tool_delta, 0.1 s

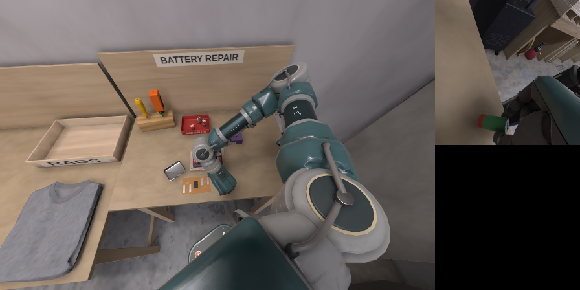R 32 606 192, -4 100 -4, 76 0 -66, 9, tips 15 28 124, 16 61 126, 7 44 66, -10 41 59, -22 41 54. Base. Head -35 56. Camera 652, 0 83 56, 100 0 0

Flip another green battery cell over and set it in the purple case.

R501500498500459499491t501511497i502489497m500501498r500501498l500501499 B500500500 E501500
